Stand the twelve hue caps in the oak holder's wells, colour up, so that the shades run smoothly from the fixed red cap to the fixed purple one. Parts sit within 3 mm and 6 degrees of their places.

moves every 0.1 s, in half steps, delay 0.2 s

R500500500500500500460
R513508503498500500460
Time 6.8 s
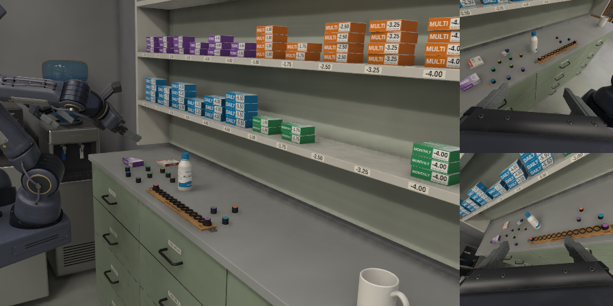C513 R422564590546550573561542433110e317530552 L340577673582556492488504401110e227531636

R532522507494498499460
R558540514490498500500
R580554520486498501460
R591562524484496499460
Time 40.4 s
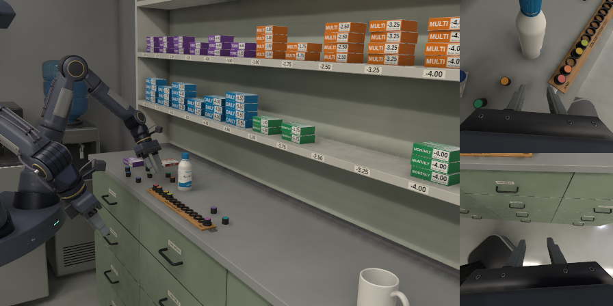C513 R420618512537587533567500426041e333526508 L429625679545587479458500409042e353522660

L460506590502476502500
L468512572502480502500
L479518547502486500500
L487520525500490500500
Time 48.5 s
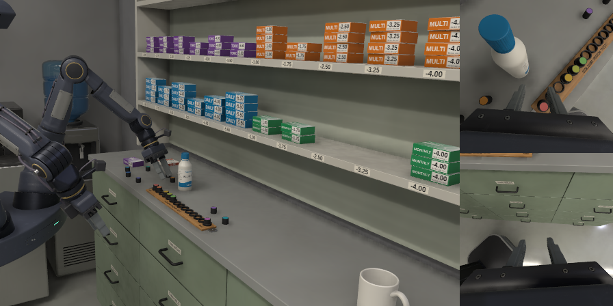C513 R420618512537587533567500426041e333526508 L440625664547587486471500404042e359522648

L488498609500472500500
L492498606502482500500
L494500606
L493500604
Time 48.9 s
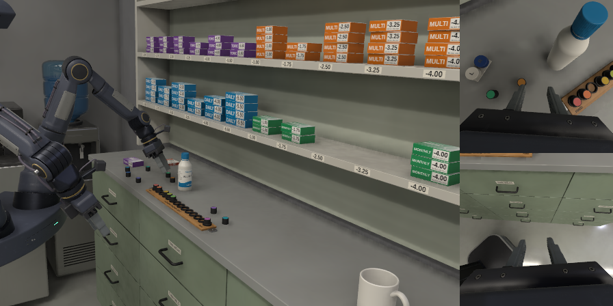C513 R420618512537587533567500426041e333526508 L438625686549587496493500400042e360523652

L495506591500498500500
L497512570
L497518544500500500500
L497518523
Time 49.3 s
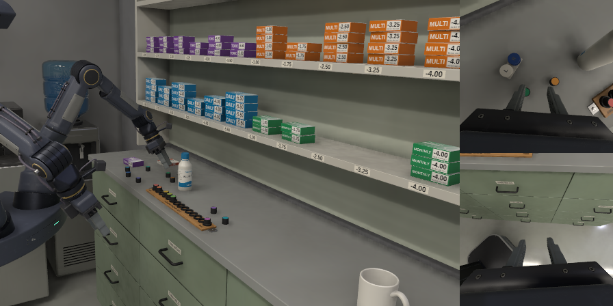C513 R420618512537587533567500426041e333526508 L437626706548587498495500400042e366527660

L498512509
hold
hold
hold
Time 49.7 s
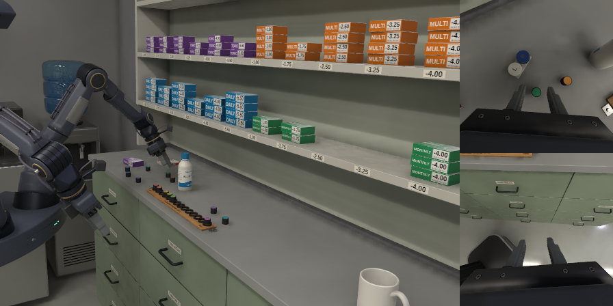C513 R420618512537587533567500426041e333526508 L437629710548588497495500400042e370530663

hold
hold
L500498498
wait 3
L498510500
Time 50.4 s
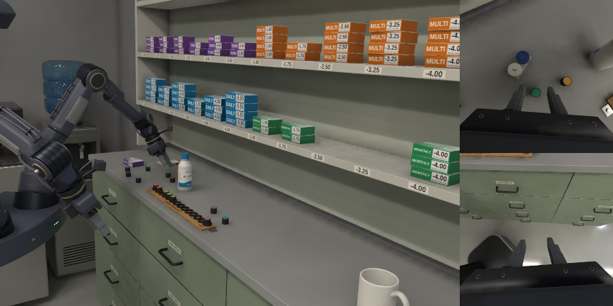C513 R420618512537587533567500426041e333526508 L437629710548587497495500400042e370530663

L498522500
L498528500
L498526500500500500467
L496518499
L498510498
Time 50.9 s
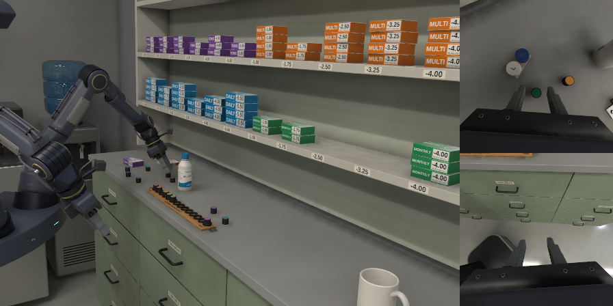C513 R420618512537587533567500426041e333526508 L437633710548587498495500400042e371531664

L498504500
hold
hold
hold
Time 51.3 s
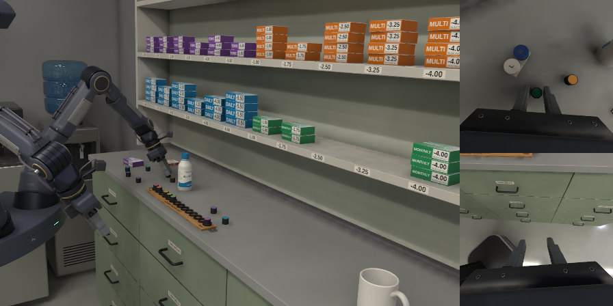C513 R420618512537587533567500426041e333526508 L437636710548588497495500400021e373532665

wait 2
L497474495500502500500
L499448486500506500500
L501432455500512500500e463468469
L504440422500520500500e458468464
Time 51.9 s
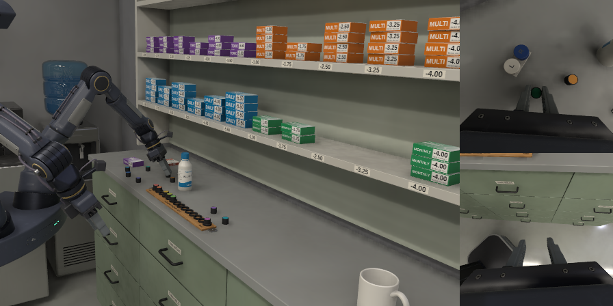C513 R420618512537587533567500426041e333526508 L437634710548588497494500400021e372532665

L505462397500524500500
L506484386500524500500
L507496380500524500500
L511498379500526500500
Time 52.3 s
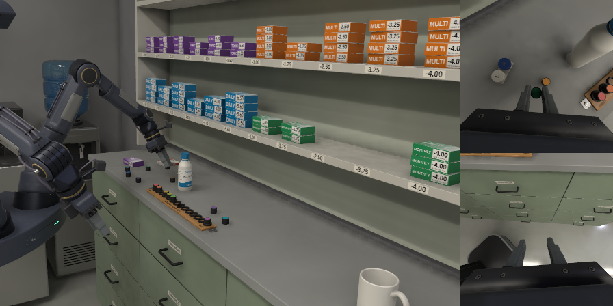C513 R420618512537587533567500426041e333526508 L438623696548587492482500402021e363525659

L515498380498526500500
L518500384498524500500
L523500385500524500500
L526500384500524500500
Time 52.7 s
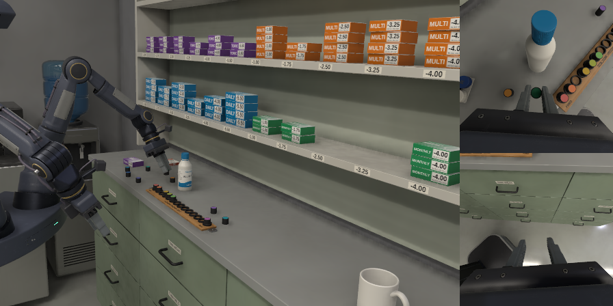C513 R420618512537587533567500426041e333526508 L440622671545588483465500406021e359523653

L531498387500524500500
L537498386498526498500
L540498389500526498500
L541500393500524498500
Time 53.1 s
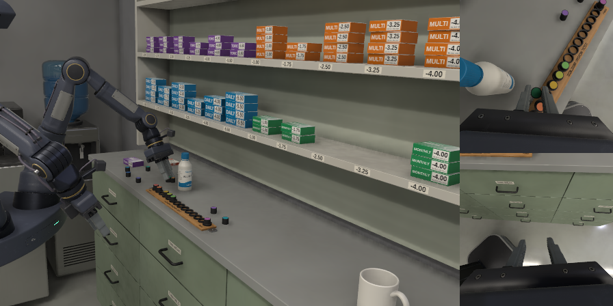C513 R420618512537587533567500426041e333526508 L446623648541588476450500414021e362523645

L535504407500520500500
L527512427498516500500
L517518454498512500500
L507522476500508498500
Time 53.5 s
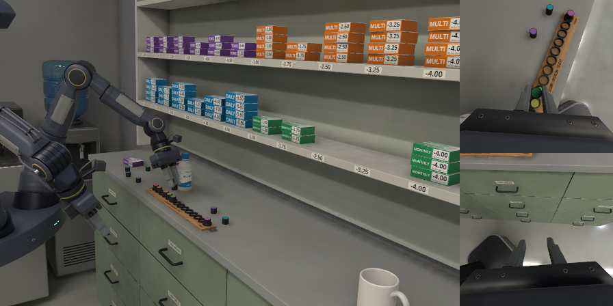C513 R420618511537587533567500426041e333526508 L454623626537588470436501424021e369527636

L502514491500506498500
hold
hold
hold
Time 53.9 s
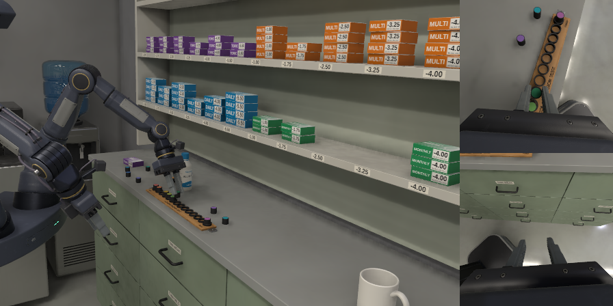C513 R420618512537587533567500426041e333526508 L457627618535588467430501428021e373530634

hold
hold
L497498503
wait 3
L498512500e508506490
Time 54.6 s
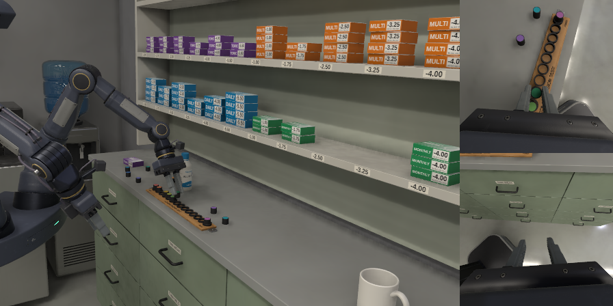C513 R420618512537587533567500426041e333526508 L457627619535588466430500428021e373530634

L498524500
L498528500
L498520502500498500521
L496516501
L498510500500500500500
